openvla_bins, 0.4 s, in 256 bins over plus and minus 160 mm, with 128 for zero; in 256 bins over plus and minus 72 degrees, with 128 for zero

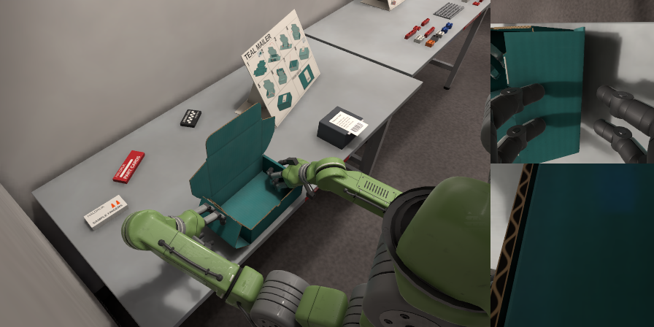R 101 30 1144, -50 1 87, -72 56 -42, 4, tips 19 -10 146, 18 10 142, -18 8 143, -18 -11 146. L -92 175 932, 45 16 88, -50 86 10, 47, tips 18 30 147, 18 -34 146, -18 -34 146, -18 30 147. Base. Camera 893, -2 -68 -73

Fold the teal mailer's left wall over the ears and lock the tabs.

128 128 128 128 128 128 0 128 128 128 128 128 128 128 128 128 128 128 128 144 111 139 124 126 130 92 128 128 128 128 130 129 128 130 129 128 128 128 128 128 128
